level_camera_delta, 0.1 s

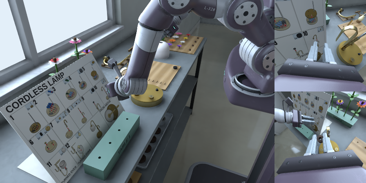R 49 328 860, -69 65 -32, -42 0 91, 20. L -100 467 731, -41 55 73, 87 -1 50, 20. Base. Camera 1421, 0 55 84, 100 0 0

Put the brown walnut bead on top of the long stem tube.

R492501503500500500495 L500500500
